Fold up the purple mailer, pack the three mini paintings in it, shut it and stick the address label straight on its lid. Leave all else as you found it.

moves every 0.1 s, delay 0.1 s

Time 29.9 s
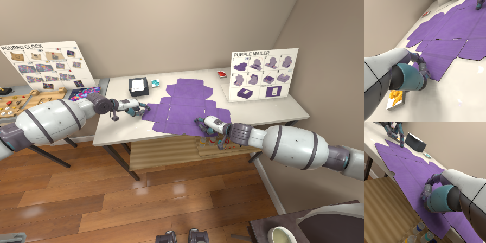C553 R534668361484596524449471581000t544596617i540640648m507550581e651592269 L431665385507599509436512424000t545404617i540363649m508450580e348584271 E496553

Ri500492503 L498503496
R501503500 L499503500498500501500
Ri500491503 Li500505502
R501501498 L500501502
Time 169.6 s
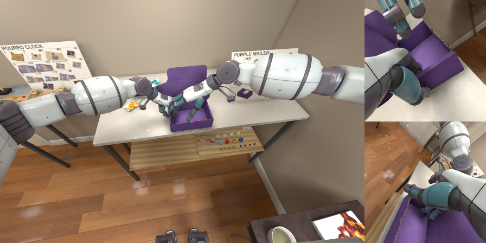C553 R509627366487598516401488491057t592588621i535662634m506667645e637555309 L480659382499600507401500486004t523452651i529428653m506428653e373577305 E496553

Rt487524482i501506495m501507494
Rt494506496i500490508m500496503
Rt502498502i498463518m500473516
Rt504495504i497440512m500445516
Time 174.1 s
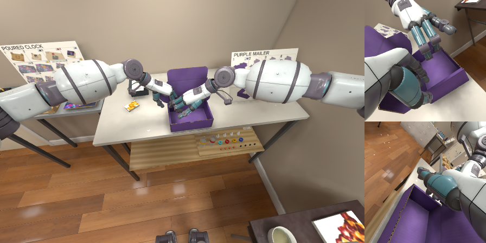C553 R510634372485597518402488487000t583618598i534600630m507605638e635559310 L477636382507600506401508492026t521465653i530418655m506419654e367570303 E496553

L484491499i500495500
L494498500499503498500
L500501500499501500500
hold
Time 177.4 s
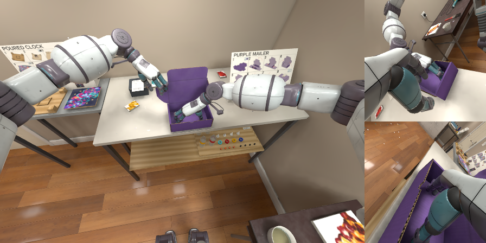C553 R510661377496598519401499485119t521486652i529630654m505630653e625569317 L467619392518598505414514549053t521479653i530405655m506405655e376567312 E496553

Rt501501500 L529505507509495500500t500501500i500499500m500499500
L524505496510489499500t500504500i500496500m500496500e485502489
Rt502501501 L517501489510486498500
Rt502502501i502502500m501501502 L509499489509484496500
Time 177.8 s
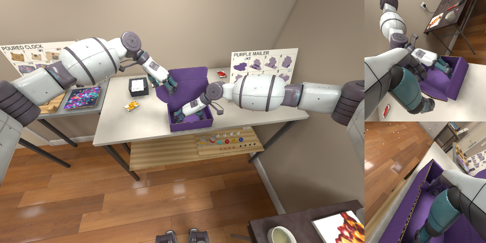C553 R510661377495598519401498485119t520485651i529629654m505630654e625569316 L477621393518597516412509546057t521481653i530403655m506403655e378568313 E496553

L505498492508483494500
Rt502503501m501502501 L503498495506482493500
L504499495505482492500
Rt502503501 L505498494505482492500e479500480
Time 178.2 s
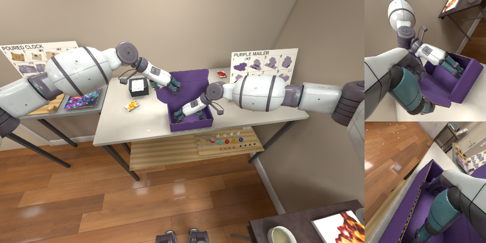C553 R510661377495598519401498485119t521485651i531630653m506629655e626569316 L480620390517593532403511521063t520484653i530401655m506400655e368570304 E496553

Rm501503500 L506498493504482492500t501498500i500502500m499502500e481497482
L508497494502482492500t502495500m499501500
Ri499500500 L510497495500484492500t502488499i500507499m499503499
Rt503503500 L511497496499489494500t503478497i500512498m500506498
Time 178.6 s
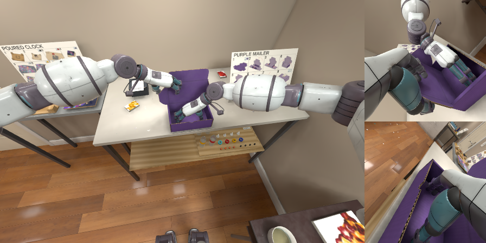C553 R510661377495598519401498485119t521485651i531631653m506630655e626569316 L483619387517590540402521496061t520483653i530402655m506402655e361569297 E496553

Ri499499500 L512498498499494496500t504468494i500518497m500509498
Rt503504500 L512499499498498498500
Rt503506502m501503501 L513499501498500499500t502474494i500514497m500510499
Rt503506502i500498501 L514499505497504500500m500509499
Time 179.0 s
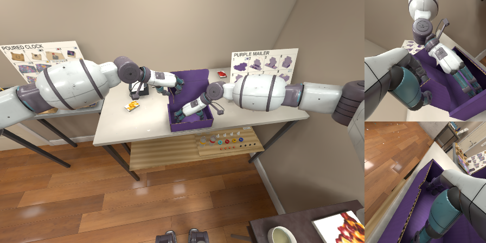C553 R511661377495598519401498485119t521485651i530630653m506630654e626569316 L487619386518590539404525488028t522462650i530419652m506410653e361570297 E496553

Rt503506502i500497501 L514501509495508502500t500494500i500504500m500507500
Ri500496501m501503500 L515502514493511503500t498521505i500488503m500497502
Ri500496501 L514502518492512503500t497527506i500487504m500495503
Ri500495501 L511502521491513502500t497528505
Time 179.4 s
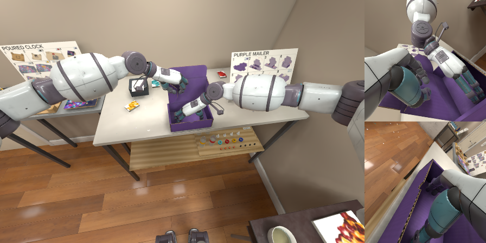C553 R511660377495598519401498485119t522486651i530628653m506630655e626569316 L493619389520593530402521497023t523461651i530419653m506416653e368570304 E496553

Ri500492502 L508502523492513502500t497517502i500498501e534501526
Ri500491503 L506503524494512501500t498509500e533500524
Ri500488504 L504503523496509501500t498502500
L502504514497505501500t497498499
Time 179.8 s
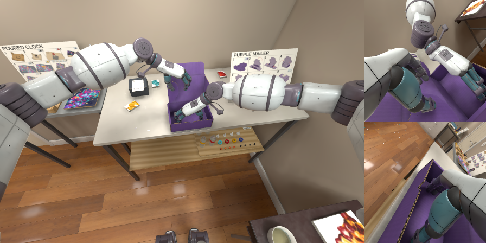C553 R510661377496598519401498485119t522487651i530628654m506631655e626569316 L496619396522596517403520511050t523483655i530413655m506413655e381571314 E496553

Ri500490502m500502500 L500501503499501501500t496495499
Rt502505501 L497497484501498501500t496493499
Ri501494501m500501500 L494495469501496501500t496492499
Ri501496501 L489494463501494502500t497492499e466489479
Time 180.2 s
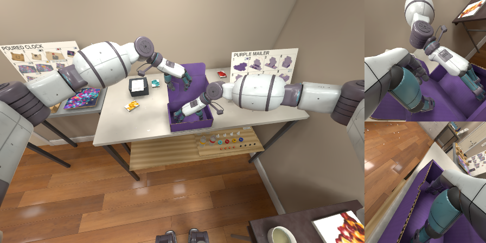C553 R510661377495598519401498485119t522487651i529623655m506632655e625569316 L497620396521597515403519513045t522479654i530413655m506413655e383571315 E496553

R502509501500500498500i501498500m500498499 L484495464500494502500t498493499e466486478
Ri502500500m500498500 L481495468500495502500t499494499
Ri502501500 L481497472499496502500t501497500
Ri502502499 L488499484499497501500t502500501
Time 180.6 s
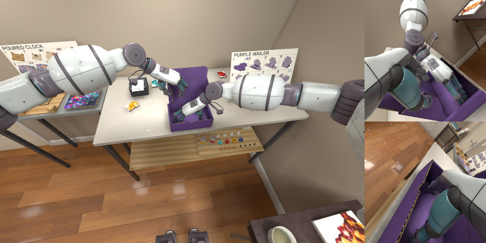C553 R510660377496598519401499485118t522489652i529623655m506631654e625569317 L489617380515597518401515503037t519470653i530413655m506413655e369566306 E496553

R502509500t501502500i502502499
Ri502503499m500499500 Lt502501500
Rt501502500i502504499
Rt501503501i502505499m499498500
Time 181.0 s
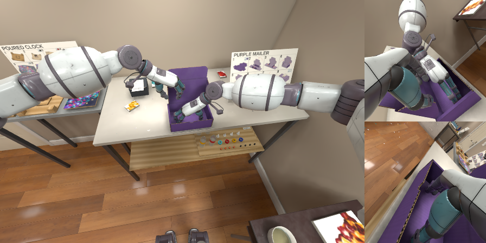C553 R510660377496598519401499485118t522490652i529625655m506632654e625569316 L487617377515597518401515501037t521471653i530413655m506413655e365565302 E496553

Ri502504499
R501509500i502504499 L500500502
Ri502505498m500498500
Rm500498500
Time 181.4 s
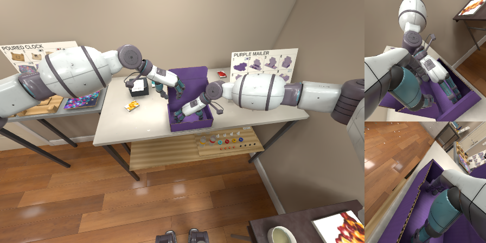C553 R510660377497598519401500485118t522490652i530627654m505631654e625568317 L487616377515597517401515502037t522471653i530413655m506413655e365565303 E496553

Ri502505498
hold
Rt500501500i502507498m501498501
hold
Ri503507498
Rt500501500i502506498
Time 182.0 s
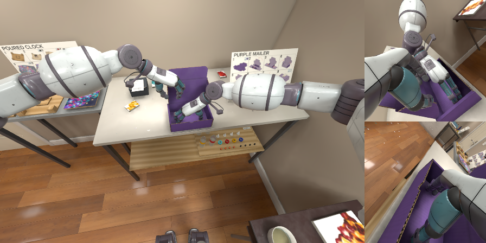C553 R510660377497598519401500485119t522490652i531630653m505630654e625568317 L487616377515597517401515502037t522471653i530413655m506413655e365565303 E496553

Rm501498501
Ri500501500
Rt500502500i499499500
Ri498496501
R501504500499500499500t500505501i498493502m501495501 L497502495500502500500t500502500i500498500m500498500
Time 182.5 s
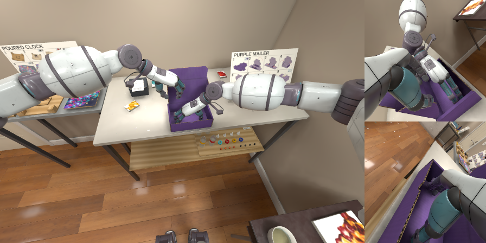C553 R510660377497598519401500485119t522490652i532634652m505630654e625568317 L487616377515597517401515502037t522471653i530413655m506413655e365565303 E496553

R501489498498503499500i498493503m501494501 L490504477499506501500t500503500i500497500
R501472497497506500500t500507502i499491503m501490501 L480507463498509503500t500502500i500498500e481498481
R500459497497507500500t499500502i500495502m500496500e509476498 L472508463498511503500t500504500i500496500m500497500e480496478
R500458495497507500500t499499501i500496501m500498500e508475498 L465510473498512503500t500502500i500498500m500498500
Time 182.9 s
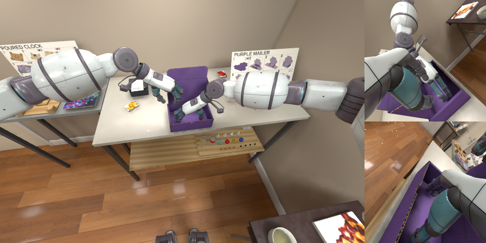C553 R511655375498598517400499490110t522495653i529626654m506625655e627565315 L483618367514598515401513509042t521473653i530411655m506411655e360565297 E496553

R501461495497506500500i500499499m500500499e508478497 L457514488498512503500t500505500i500495500m500495500
R504466496497506500500t500502499i500501499m500499499 L452517503497511504500t500501500i500499500m500499500
R510470498497507500500i500499499m500498499 L451517515497511504500t500504500i500496500m500496500
R518477498496507500500t500501500i500499500m500499500 L453516522497511504500t500501500i500499500m500499500
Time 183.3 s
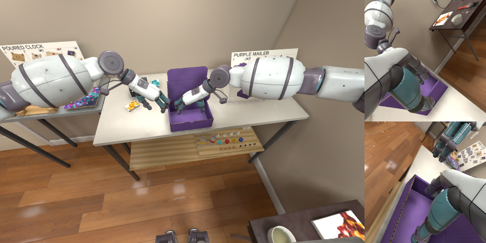C553 R512638374499599514400499500108t521494654i530623655m506622654e631556315 L466623362512599512404509525049t521477653i530407655m506407655e354565290 E496553

R528485497497507500500i500499500m500499500 L459513528497511504500t500505500i500496500m500496500e509500513
R536491496497507500500t500504500i500498500m500496500e524492477 L465511532497511504500t500501500i500499499m500499499e516498521
R540494496497507501500t500504500i500495500m500494500e525493474 L469510538498512505500t500504500i500496499m500496499e522499527
R540494497497507501500e524493473 L470509543498512505500t500501500i500499500m500499500e528499531
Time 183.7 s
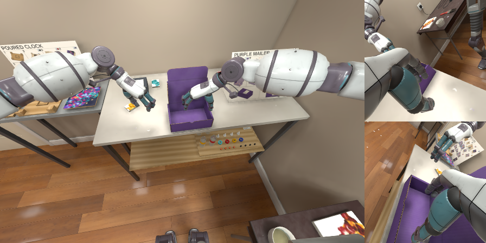C553 R523630372500599510401499511104t521496654i530622655m506620654e640551306 L448628372510599506409506541055t521480653i530404655m506404655e357566293 E496553

R539496496496507500500t500504500i500496500m500495501e522495474 L470511545498511505500t500505500i500496500m500496500e533499534
R539493498497507500500t500504500i500496500m500495501e520495474 L470508547499511505500t500502500i500498500m500498500e538496536
R538491499497507500500t500504500i500496500e519494474 L470508547499511505500t500505500i500495500m500495500e544495538
R537491498497507500500t500504500i500496500m500495500 L472509545499511505500t500501500i500499500m500499500e550495539
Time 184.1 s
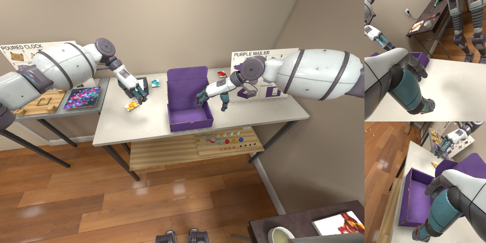C553 R537627370500600506402499520094t522501654i529616655m506614655e650549294 L436631388506600503416504554060t521482653i530402654m506402654e370565307 E496553

R532491500497506500500t500504500i500496500 L476508539499509504500t500504500i500496500m500496500e549495535
R527491501498505500500i500496500 L480506533499508504500t500507500i500494500m500494500e550493531
R525491501498504500500t500503500i500496500m499497500 L483506527500507504500t500508500i500492500m500492500
R529488501498505500500t500504500i500496500m499497500 L490503517
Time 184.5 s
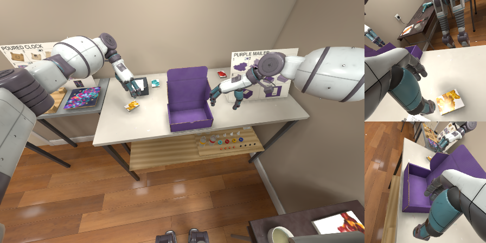C553 R553623370500600503405499530083t522506653i529610655m506609655e656547285 L424635407503600500426502567070t521487653i530397654m506397654e391564322 E496553

R530487501497506500500i500496500 L496501506500501503500
R520491500t500501500i500499500
Rt500506500i500496500m500497499
Rt500501500i501499500m501500500
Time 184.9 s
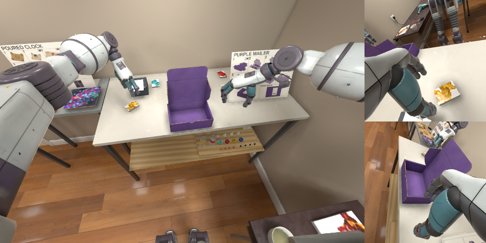C553 R564618370499600500407500536076t522509653i529606655m505606655e660545278 L421635411501600499428501569081t521492653i530391654m506391654e400563326 E496553

Rt500504500i500497500m500498500
Rt500499500i500501500m500501500
Ri500501500
R501499499 L501499499
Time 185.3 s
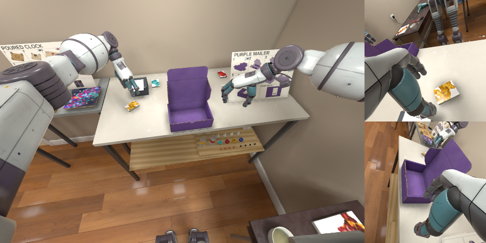C553 R565618370500600499407500536072t522512654i530604655m506605655e660545278 L421636411500600500428500569081t521492653i530391654m506391654e400563326 E496553

R501499499 L501499499
hold
hold
L500504499
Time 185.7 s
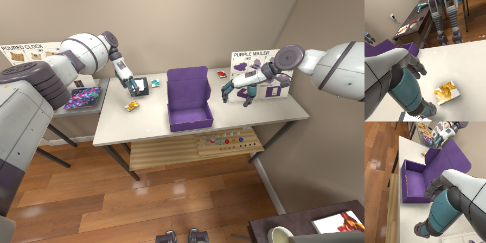C553 R565617370500600500407500536073t522511654i530605655m506605654e660545278 L421635411500600500428500569081t521492653i530391654m506391654e399563326 E496553

L498519495
L495535490
L493544488
L494541491
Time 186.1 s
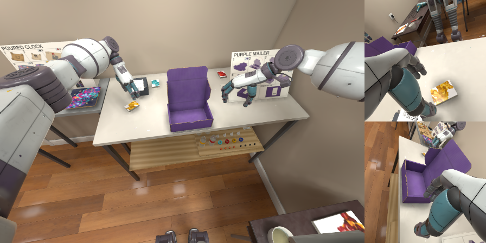C553 R565618370500600499407500536073t522511654i530605655m506605654e660545278 L420643409500600499428500569081t521492653i530391654m506391654e398567325 E496553

L496533494
L499526496501500500500e503509499
L500520498
L500517500
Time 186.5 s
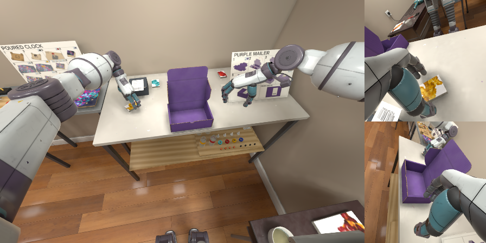C553 R565617370500600500407500536073t522511654i530605655m506605654e660545278 L419658406500600500428500569081t521492653i530391654m506391654e399574323 E496553

L500511500
hold
Lt501501500
hold
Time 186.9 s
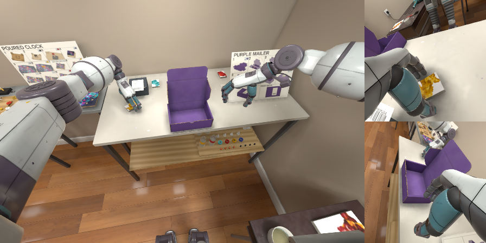C553 R565618370500600500407500536073t522511654i530605655m506605654e660545279 L419661406501600500428500569081t521492653i530391654m506391654e402575324 E496553

R500500501 Lt501497500i500503500m499502501
L500502500t501493500i500506500m500505500
L499501500t501489500i500509500m500509500
L499501501t500487500i500511500m500511500
Lt500488500i500512500m500511500
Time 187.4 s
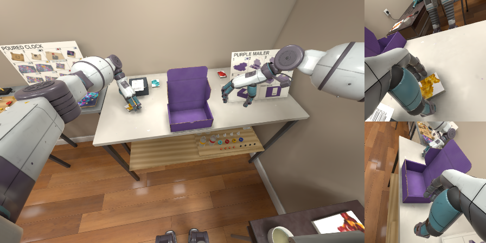C553 R565618370500600499407500536073t522511654i530605655m506605654e660545278 L419661406500600500428500569068t522486653i530397654m506398654e401575324 E496553

Lt500490500i500512500m500511500
Lt500491500i500512500m500511500
Lt500503500i500508500m500499500
Lt500496499i500502499m500499499
